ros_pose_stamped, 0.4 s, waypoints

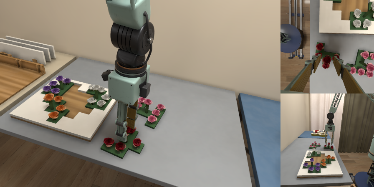R 435 -552 79, 0 1 -100, 69 -73 -1, 58. Base. Camera -2 -369 589, 72 -36 -59, -40 -91 8
pose: {position: {x: 0.4353, y: -0.5520, z: 0.0793}, orientation: {x: -0.930, y: -0.369, z: 0.000, w: 0.004}}
gripper: {position: 0.0583}
base: {forward: 0.0000, left: 0.0000, turn_left: 0.000}

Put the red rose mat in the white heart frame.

pose: {position: {x: 0.4351, y: -0.5518, z: 0.0769}, orientation: {x: -0.930, y: -0.369, z: 0.000, w: 0.002}}
